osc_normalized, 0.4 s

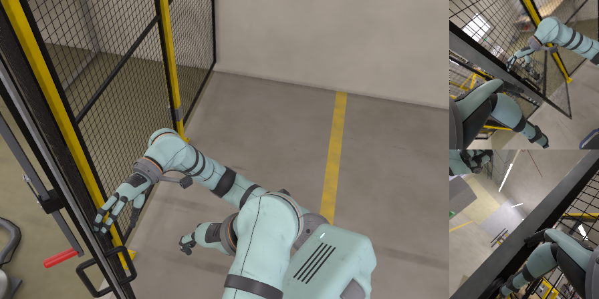R 442 -61 1459, 17 71 -68, 23 64 73, 81, tips 13 -10 103, 18 89 104, 4 89 105. L 220 -26 1525, -5 -4 -100, -100 5 5, 81, tips 13 10 103, 18 -89 104, 3 -89 105. Camera 117 270 2148, 19 -64 -74, -96 -27 -1

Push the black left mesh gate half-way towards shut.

[0.020, 0.022, 0.001, 0.000, 0.000, 0.000, -1.00, 0.000, 0.000, 0.000, 0.000, 0.000, 0.000, 0.000, 0.000, 0.000, 0.000, 0.000, 0.000, 0.000, 0.000, 0.000, -1.00, 0.000, 0.000, 0.000, 0.000, 0.000, 0.000, 0.000, 0.000, 0.000]
